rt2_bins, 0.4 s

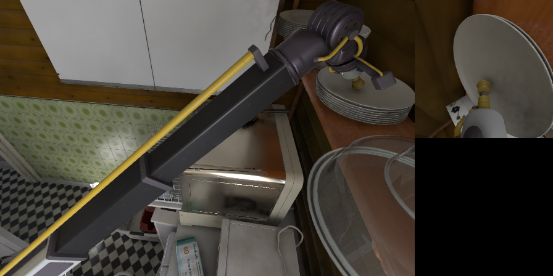R 1013 -267 1770, 70 -19 -68, -69 1 -72, 40. Camera 482 -441 2006, 40 60 -69, 84 -54 2

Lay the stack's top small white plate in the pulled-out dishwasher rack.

0 130 127 122 128 129 128 0
